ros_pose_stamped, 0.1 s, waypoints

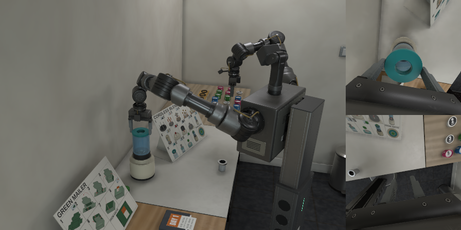R 440 -311 325, 1 0 -100, 44 -90 0, 36. L 601 350 272, 0 0 -100, -92 -40 0, 93. Base. Camera -527 1480 1092, 57 -71 -42, -78 -63 0
right_pose: {position: {x: 0.4404, y: -0.3111, z: 0.3250}, orientation: {x: 0.974, y: 0.227, z: 0.003, w: 0.001}}
right_gripper: {position: 0.0359}
left_pose: {position: {x: 0.6010, y: 0.3498, z: 0.2725}, orientation: {x: -0.836, y: 0.549, z: 0.000, w: 0.001}}
left_gripper: {position: 0.0927}
base: {forward: 0.0000, left: 0.0000, turn_left: 0.000}

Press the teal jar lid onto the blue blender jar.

right_pose: {position: {x: 0.4415, y: -0.3118, z: 0.3236}, orientation: {x: 0.974, y: 0.227, z: 0.000, w: 0.002}}
left_pose: {position: {x: 0.6016, y: 0.3496, z: 0.2498}, orientation: {x: -0.836, y: 0.549, z: 0.000, w: -0.002}}
left_gripper: {position: 0.0827}
